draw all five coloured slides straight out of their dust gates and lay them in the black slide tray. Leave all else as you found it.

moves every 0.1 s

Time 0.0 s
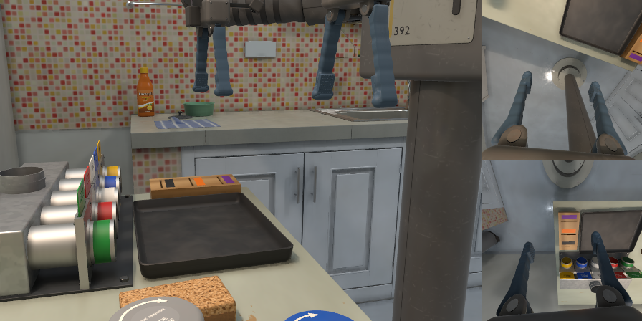C512 R487517471500600500537500407124e479468553 L539516405500600500463500593124e596456344

R500500500500500500460
R498501495500503500460 L503496496500498500500
R495502487499506500460 L509490489500495500500
R491503475498512500500 L517481477500490500500
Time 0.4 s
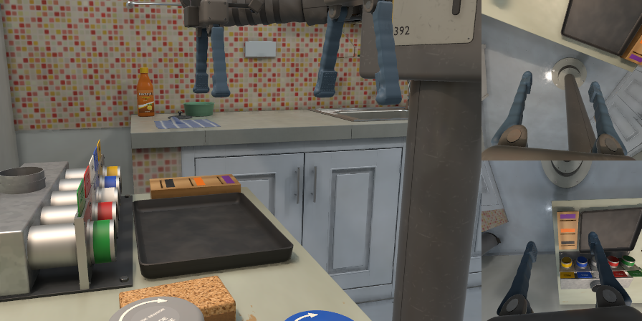C512 R487517470500600500535500406113e479468552 L540515404500600500461500592124e597455343

R487504464497518500460 L525472465500484500500
R484505455497523499460 L532466455500479500500
R482506450496525499460 L536465451500476500500
R480506448496526499460 L537467449500475500500
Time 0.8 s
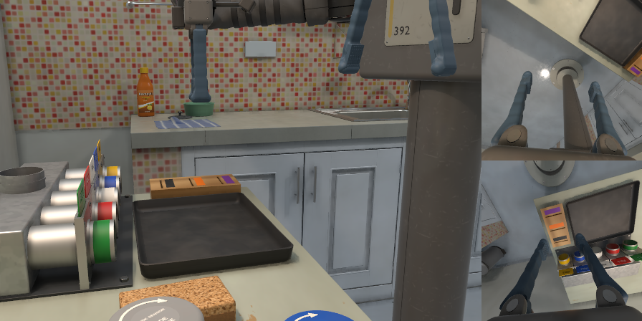C512 R482519456501600496511496401046e477470542 L550505390499600500442500581124e612451338

R480506447496527500476 L537470450500474499500
R480506447496527500500 L534475456500477499500
R480507446496527500500e499515455 L527481464500481499500
R480507447495527500500e501516455 L518488476500487499500
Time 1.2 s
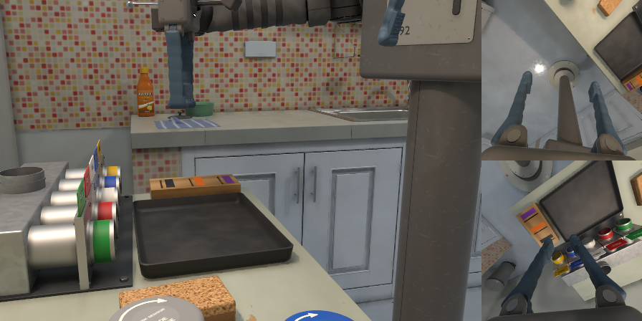C512 R476521440500600493483493402036e475474528 L559497376499600500424499565124e630448336

R480507447495527500500 L510494487
R480506447495527500500 L504497494
R480507447496527500500
R480507447496527500500e506502455
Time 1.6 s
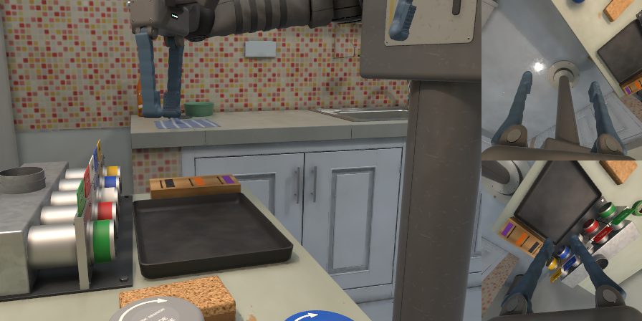C512 R469523424498599489456489411036e476478514 L561496374500600500421500562124e633448335

R480506447496527501500
R480506447495527501500e509497455
R480506447495527501500e511495454
R479506447495527500500e513492453
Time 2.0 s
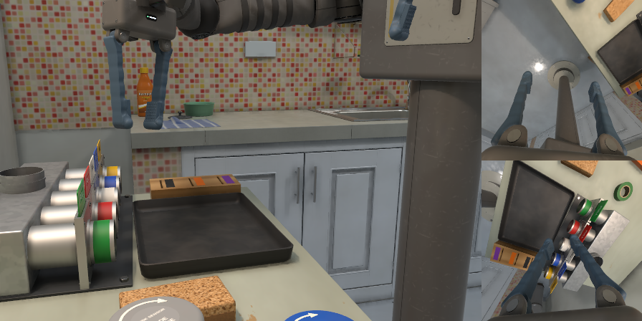C512 R463525407495599486432487428036e479477499 L561496374500600500421500562124e633448336

R479506447495527500500e516490451
R479505446495527500500
R479506447495527501500
R480508450495527501500e528492447
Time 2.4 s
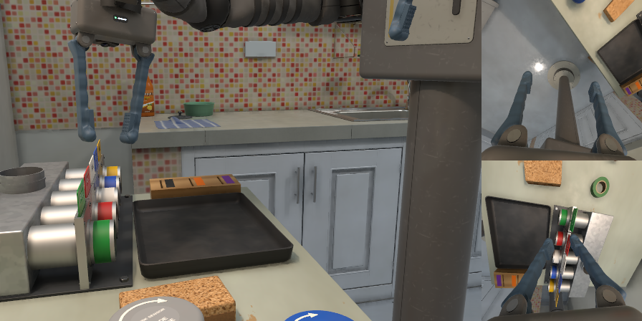C512 R457527391492598484414485450036e484474483 L561496374500600500421500562124e633448336

R482513455496527501500
R485519464496525501500
R489526473496521501500
R493528483497515501500
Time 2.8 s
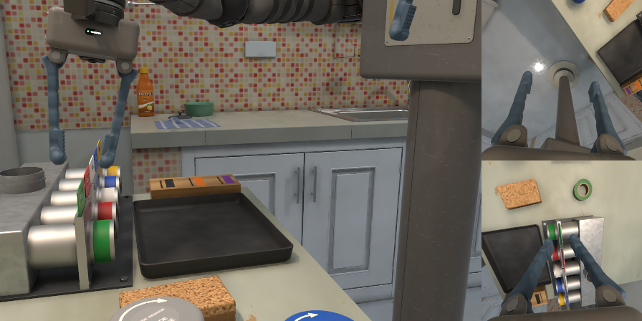C512 R453533380488598483405484474036e493473468 L561496374500600500421500562124e633448336

R496528491498509501500
R498522496
R499513498
hold
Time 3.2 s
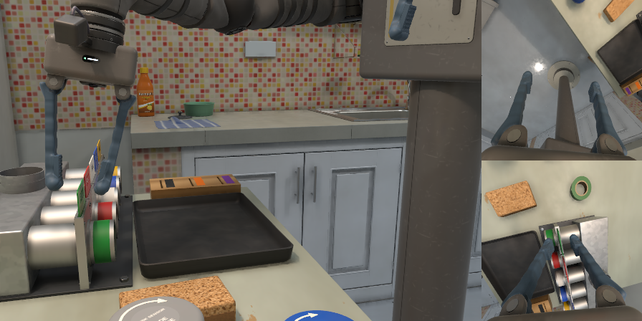C512 R452539379486598483404483480036e496477466 L561496374500600500421500562124e633448336

hold
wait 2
R500503501
R501507501
R501509502
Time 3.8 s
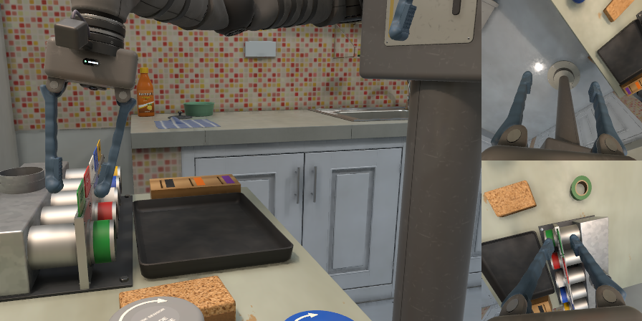C512 R452540379486598483404483480036e496477466 L561496374500600500421500562124e633448335

R501509502
R501507501
hold
hold
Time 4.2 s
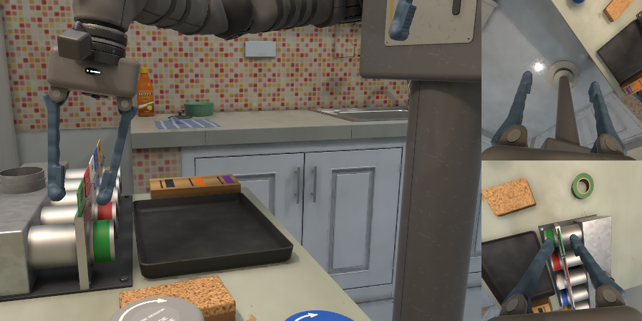C512 R452543379486598483404483480036e496479467 L561496374500600500421500562124e633448335

R500501500500500500464
R500500500
hold
hold
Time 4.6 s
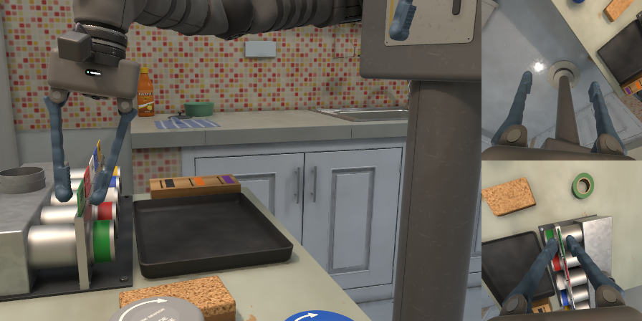C512 R452543379486598483404483480007e496479467 L561496374500600500421500562124e633448336

hold
hold
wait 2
R500492500
R500484500
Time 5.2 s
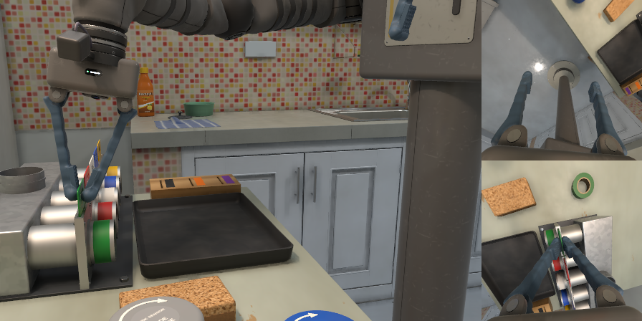C512 R452543379486598483403483480000e496479466 L561496374500600500421500562124e633448336

R500469500
R500456500
R500443500
R501437501500500501500
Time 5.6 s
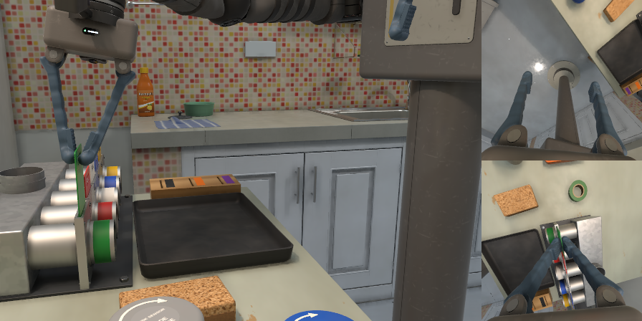C512 R452529379486598483404483480000e494473467 L561496374500600500421500562124e633448336

R510446504499500505500
R521460508498500509500
R534481513497499514500e472493542
R544496518496499518500e473493544
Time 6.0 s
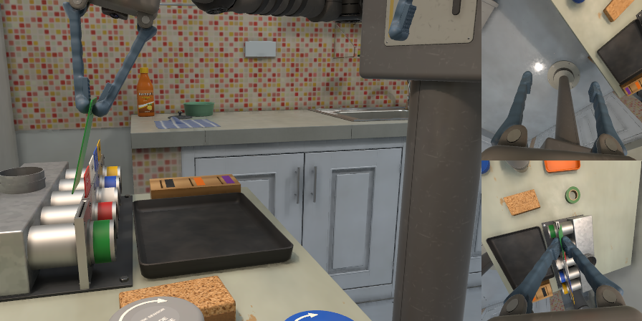C512 R458517381476595480406472480000e489466474 L561496374500600500421500562124e633448335

R552509521495498521500e478488540
R557520523494498522500e485481530
R556531522494498523500e493475515
R553541521494498524500e503473497
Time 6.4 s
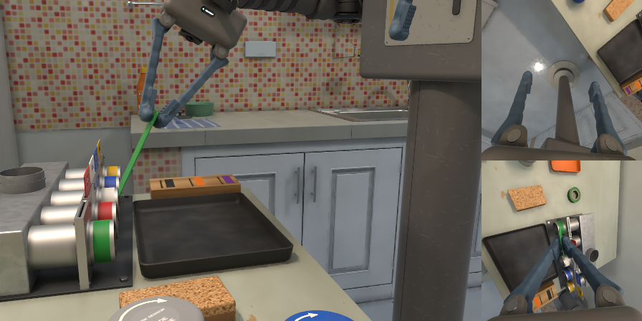C512 R475522387453585474416448482000e483462485 L561496374500600500421500562124e633448335

R546551519495499524500e513475479
R540558517495499523500e522479463
R531555514495499520500e528484455
R524546511496499516500e532486454
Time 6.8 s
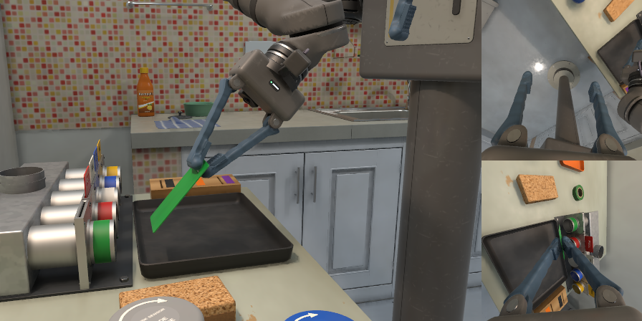C512 R487539392435569469432429484000e488455476 L561496374500600500421500562124e633448335

R515531508497499511500e527489464
R508517504e518492477
hold
R501502501
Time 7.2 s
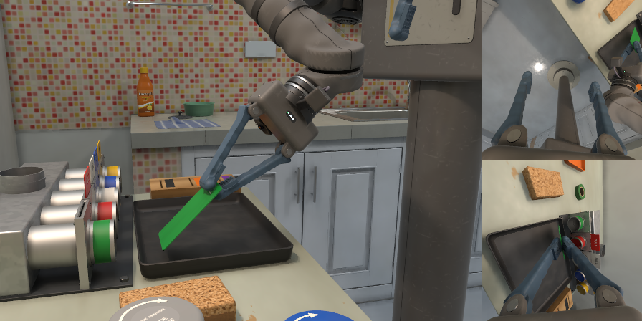C512 R490545394430564467437423485000e495452467 L561496374500600500421500562124e633448336

hold
hold
R501502500
R501509500
R502519500e506508491
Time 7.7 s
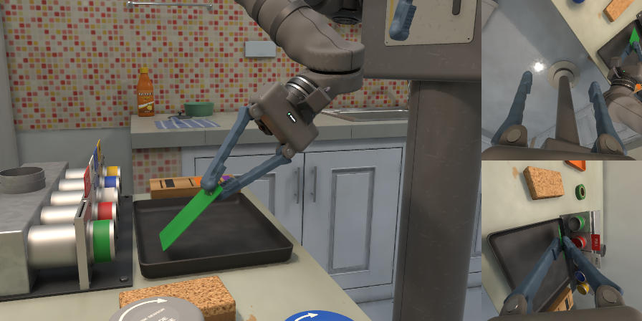C512 R490546394430564467437424485000e495452467 L561496374500600500421500562124e633448335

R505526501501499501500e510510486
R509528502502499501500e513510483
R512527503503498501500e513510483
R513524504503498501524
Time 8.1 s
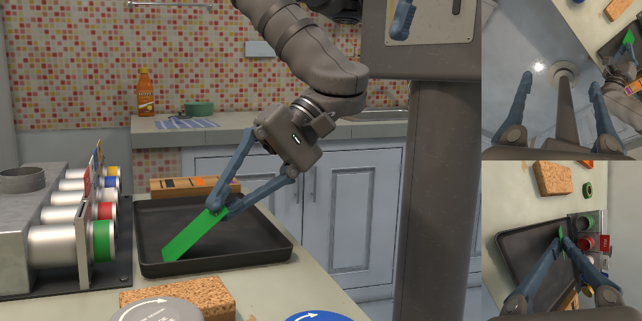C512 R492554394430564468438423483000e498456463 L561496374500600500421500562124e633448336

R510517503503498501500
hold
hold
hold
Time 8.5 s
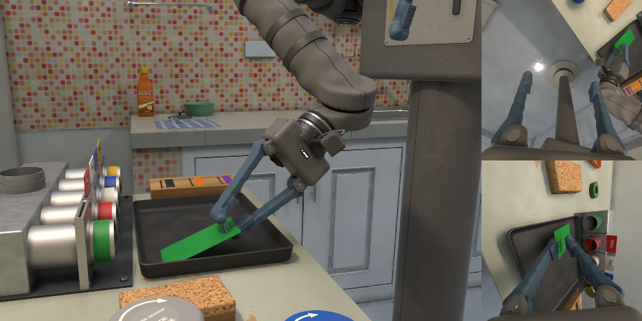C512 R495558395430564468439423480028e501457460 L561496374500600500421500562124e633448336

hold
hold
hold
R505503502502500494500
R511505503503500487500
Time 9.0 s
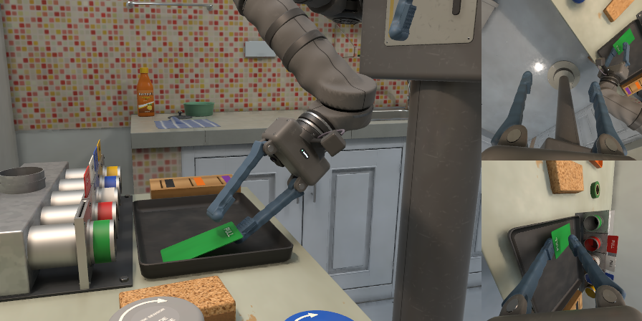C512 R495558395431566469437425479030e500458460 L561496374500600500421500562124e633448336

R517507505505500480500
R519505505506500476500
R514491504507500475500
R504476503507500476500
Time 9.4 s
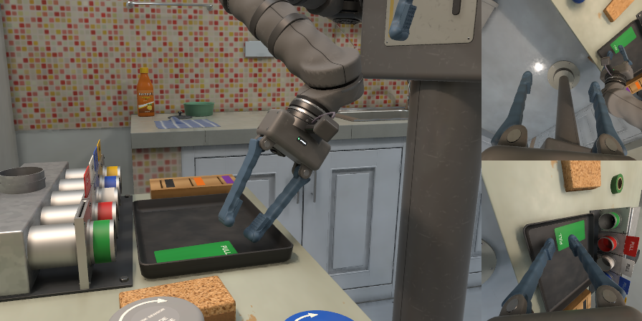C512 R500559397449582474422443475030e494458468 L561496374500600500421500562124e633448335

R483465502506501478500
R463464502507502480500
R446466502507503482500
R439468502507503484500
